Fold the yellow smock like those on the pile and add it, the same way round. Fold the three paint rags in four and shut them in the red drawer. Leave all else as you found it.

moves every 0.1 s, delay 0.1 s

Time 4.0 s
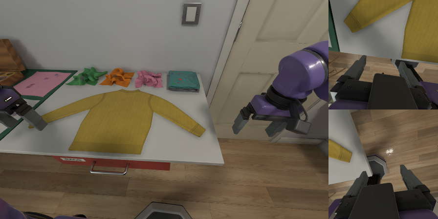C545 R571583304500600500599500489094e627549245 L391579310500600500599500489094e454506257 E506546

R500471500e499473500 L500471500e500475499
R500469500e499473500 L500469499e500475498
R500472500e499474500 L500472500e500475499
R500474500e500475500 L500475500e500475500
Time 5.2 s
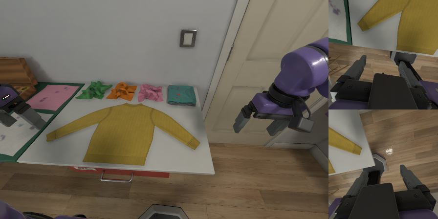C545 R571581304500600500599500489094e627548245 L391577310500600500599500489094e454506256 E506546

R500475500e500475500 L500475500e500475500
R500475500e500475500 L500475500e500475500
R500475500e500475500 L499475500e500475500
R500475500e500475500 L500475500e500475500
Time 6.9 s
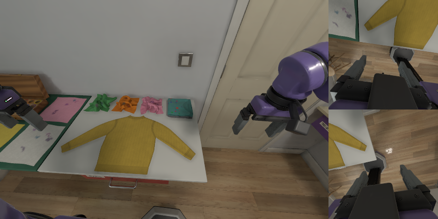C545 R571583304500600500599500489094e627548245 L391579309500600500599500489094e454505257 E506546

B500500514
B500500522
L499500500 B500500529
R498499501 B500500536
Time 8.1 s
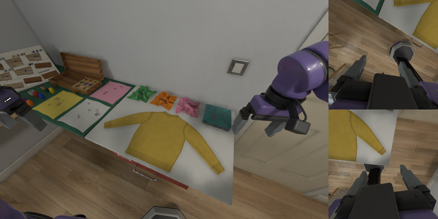C545 R571583304500600500599500489094e628548242 L391579309500600500599500489094e454505258 E506546

L499500499 B500500581
R499500500 B500500583
B500500585
B500500587
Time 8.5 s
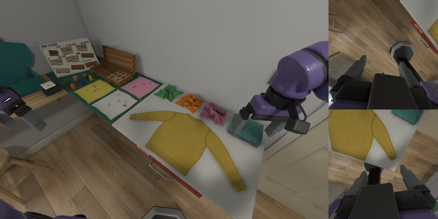C545 R571583304500600500599500489094e628548241 L391579309500600500599500489094e455505258 E506546

B500500588
B500500588
B500500588
B500500587
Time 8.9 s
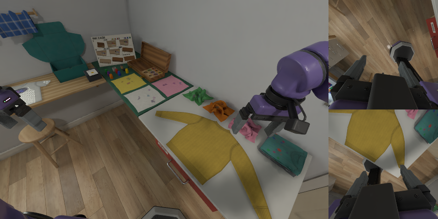C545 R571583305500600500599500489094e628548241 L391579309500600500599500489094e455505258 E506546

B500500585
B500500582
B500500579
B500500576
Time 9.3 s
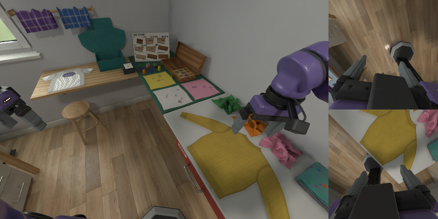C545 R571583305500600500599500489094e628547241 L391579309500600500599500489094e455505258 E506546

B500500573
B500500568
B500500563
B500500557
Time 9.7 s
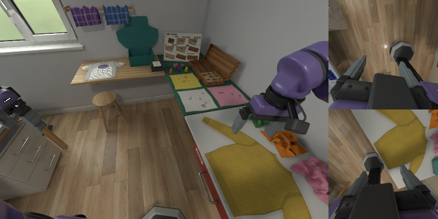C545 R571583305500600500599500489094e628547242 L391579309500600500599500489094e454505257 E506546

R501500499 B500500552
L501499500 B500500546
B500500540
L501500501 B500500533
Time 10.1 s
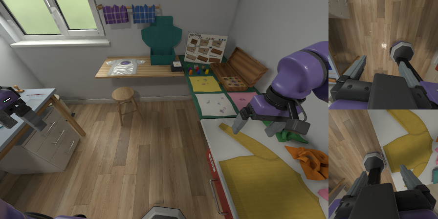C545 R571583304500600500599500489094e627548245 L391579309500600500599500489094e453505256 E506546

B500500525
R501500500 B500500518
B500500511
R501500499 L501499500 B501500505
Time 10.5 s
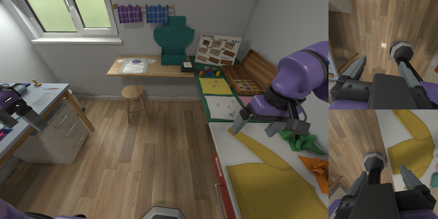C545 R571583304500600500599500489094e627548244 L391579309500600500599500489094e454505257 E506546

B508500501
B521500499
B535500499
B548500499
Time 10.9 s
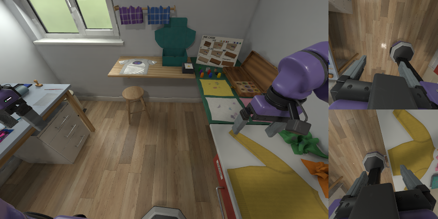C545 R571582305500600501599500489094e627548245 L391579310500600501599500489094e453505257 E506546

B557500499
B562500499
B563500499
B562500499
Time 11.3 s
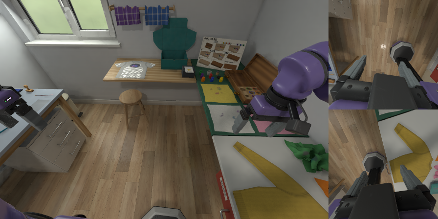C546 R571583304500600500599500489094e627548241 L391579309500600500599500489094e453505253 E506546

R500499499 L500500499 B557500499
B548500499
B536500499
B522500500
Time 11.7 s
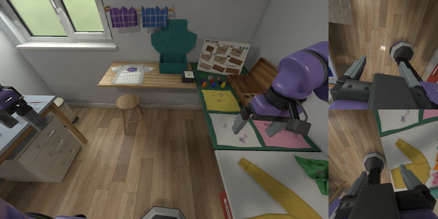C546 R571583304500600500599500489094e627548242 L391580309500600500599500489094e453505253 E506546

B508500499
B501500496
B499500489
B499500481
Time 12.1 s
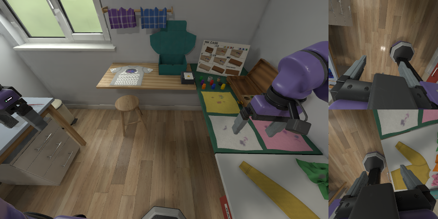C545 R571583304500600500599500489094e627548246 L391579310500600500599500489094e454505257 E506546

B500500473
R502501501 B500500466
L501499501 B500500460
L501499499 B500500454
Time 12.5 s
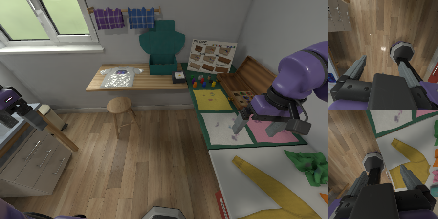C546 R571583304500600500599500489094e627548246 L391579309500600500599500489094e453505255 E506546

B500500447
B500500441
B500500436
L501500501 B500500431
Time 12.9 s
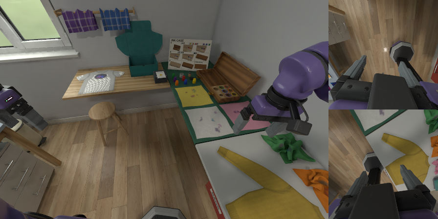C545 R572583304500600500599500489094e627548245 L391579310500600500599500489094e454505257 E506546

R501500499 B500500427
B500500423
B500500420
B500500417
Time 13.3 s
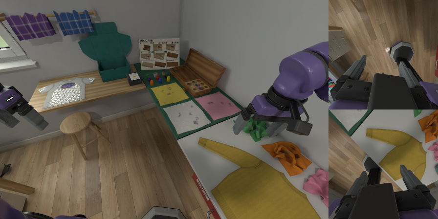C545 R572583304500600500599500489094e626548248 L392579310500600500599500489094e452505255 E506546

B500500415
B500500413
B500500412
B500500412
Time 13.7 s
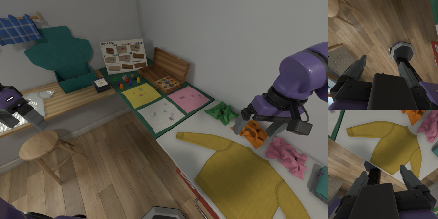C545 R572583304500600500599500489094e626548248 L392579310500600500599500489094e452505255 E506546

B500500413
B500500414
B500500416
B500500418
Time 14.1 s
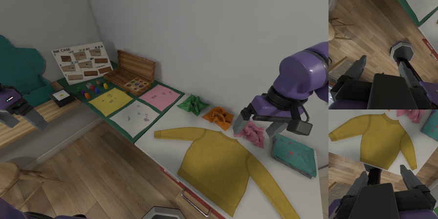C545 R572583304500600500599500489094e627548244 L392579310500600500599500489094e454505257 E506546

B500500421
B500500424
B500500428
B500500433
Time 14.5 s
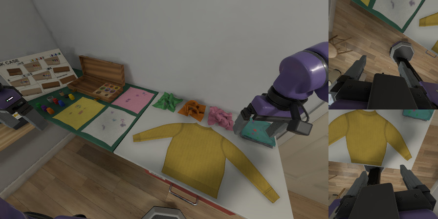C545 R572583304500600500599500489094e626548248 L392579310500600500599500489094e452505256 E506546

B500500438
B500500444
B500500450
R499499500 L499500499 B500500456
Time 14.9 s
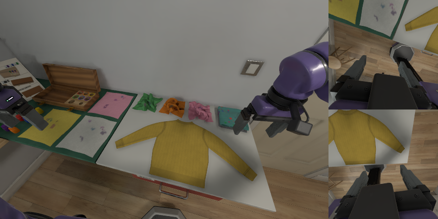C545 R572583304500600500599500489094e627548247 L392579310500600500599500489094e453505256 E506546

B500500463
B500500470
R499500500 B500500477
L499500500 B500500484
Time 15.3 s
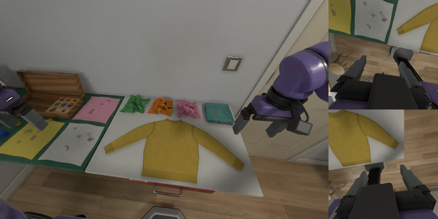C545 R571583304500600500599500489094e627548246 L391579310500600500599500489094e453505256 E506546

R499500501 L499500499 B500500491
hold
hold
hold
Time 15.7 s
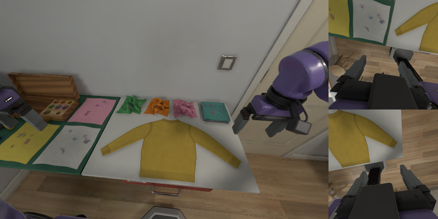C545 R571583304500600500599500489094e627548245 L391579309500600500599500489094e453505257 E506546

hold
R501501502501501500500
R502503506503503499500
R503505510505505498500
R503507515507506498500
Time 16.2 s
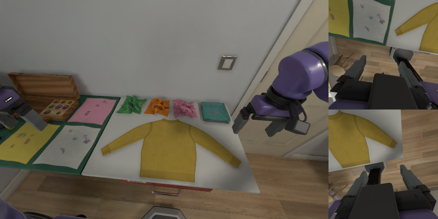C545 R572583305500600501599500488094e627548245 L391579309500600500599500489094e454505257 E506546

R504509520510508498500
R505510524513510498500
R506510528515512498500
R506510531518513499500
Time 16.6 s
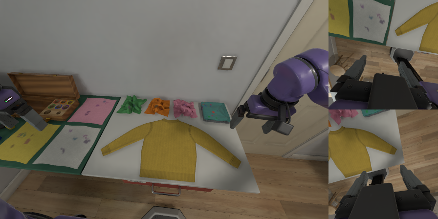C545 R573586312504599512598499478094e628549245 L391579309500600500599500489094e454505257 E506546

R505510535520514500500
R503508538522514502500
R501506540524515504500
R498503541527514507500
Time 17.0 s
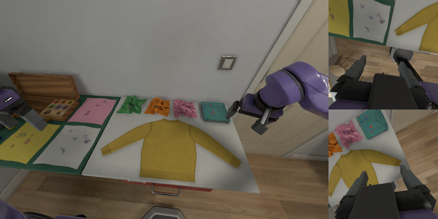C545 R575590324509594534592505462094e628552246 L391579309500600500599500489094e454505257 E506546

R494500541529513510500
R489495541530510513500
R484490539530508517500
R480484537530505521500
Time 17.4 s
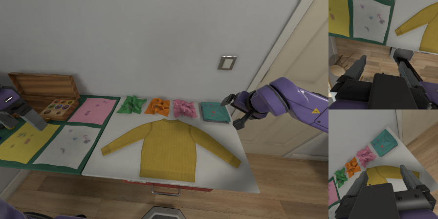C545 R574590339508578562583530453094e629556247 L391579309500600500599500489094e454505257 E506546

R475479533531501524500
R471474528530497526500
R466470522528492528500
R463466514526487529500e503513497
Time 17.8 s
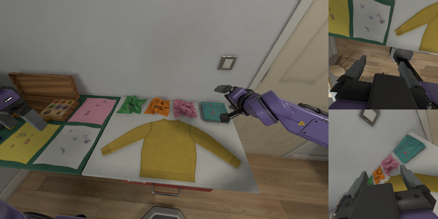C545 R565584352492549587568567468094e631561247 L391579309500600500599500489094e454505257 E506546

R461466506523482528500e503511496
R461469496519477526500e503510494
R461476488513473523500e503511495 L500500500
R462487479508470519500e503513495
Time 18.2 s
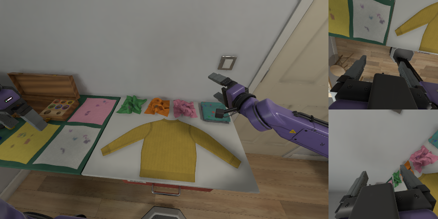C545 R551572356463515592542591502094e631565246 L391579309500600500599500489094e454505257 E506546

R464500472502468513500e503512495
R468516465495467507500
R474530462489469501500e502513496
R482543460483471495500e503511494
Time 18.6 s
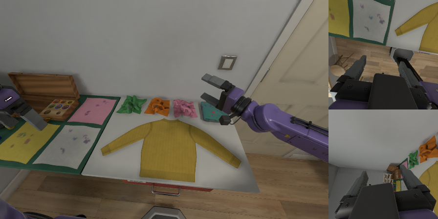C545 R538570347430501571520596518094e632569245 L391579310500600500599500489094e454505257 E506546

R491554460479475489500e502509495
R503564462475479483500e502508495
R514570465473484479500e502507496
R525574468472489475500e502507496
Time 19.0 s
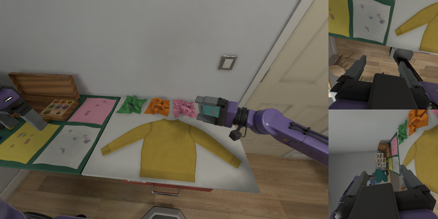C545 R534588332413523543526597502094e633573242 L391579310500600500599500489094e454505257 E506546

R535573472472495473500e501506496 Le500500500
R544571475474500470500e501506496
R551565478476504469500e501505496 Le500500499
R556559481478507468500e500504496
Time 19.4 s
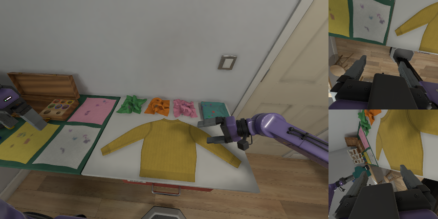C545 R545614321423560521555579474094e633575240 L391579310500600500599500489094e454505256 E506546

R560550485481510468500e499503497
R561543487484512469500e500503497
R559535489487513471500e499504498
R556528490489513473500e500504497
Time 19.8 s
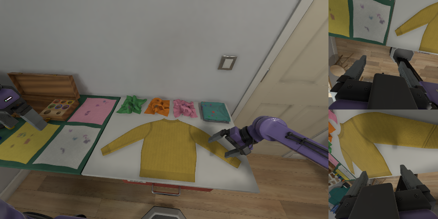C545 R565634315454588509575544450094e634577238 L391579310500600500599500489094e453505256 E506546

R551520492492512476500
R546515494494511479500
R539511495496510482500
R532507496497508485500
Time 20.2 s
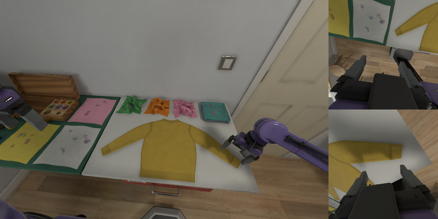C545 R584643312483598502575515435094e634578237 L391579310500600500599500489094e453505257 E506546

R524504497498506488500
R516502498499504492500 L500500500
hold
hold
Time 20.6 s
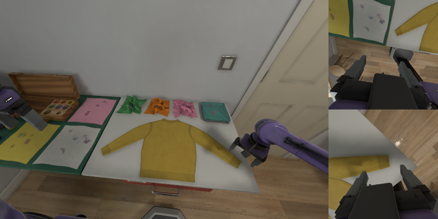C545 R594645310499600500570501428094e634578237 L391579310500600500599500489094e453505257 E506546

R500500500
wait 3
L501503500499500500500
R500500500 L504509500496501499500
L507518499492501498500e494502510
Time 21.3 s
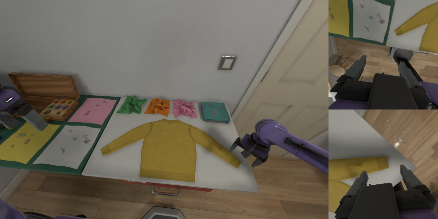C545 R595645310500600500569500428094e634578237 L391580310500600499599500489094e453505257 E506546

L511527499488501497500e489502515
L515536497483502497500e485503519
L519544494479503497500e481505525
L523551490476504496500e478508529
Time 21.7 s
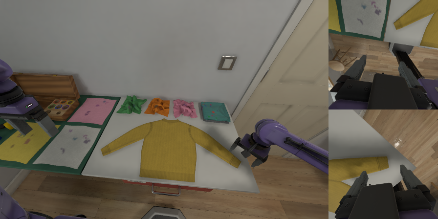C545 R595645310500600500569500428094e634578237 L396590309503598482599495487094e450506262 E506546

L527555486474505496500e475512533
L531557481473507497500e472516536
L534557477472509498500e469520538
L536556473472510498500e466525539
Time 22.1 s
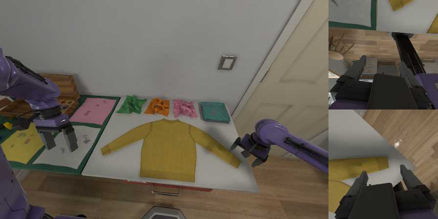C545 R595645310500600500569500428094e634578237 L406611303504587450598486484094e442510274 E506546

L538554471474512498500e464531539
L540550470477513498500e462536537
L542546470481514498500e460541534
L544542472485514497500e458546530
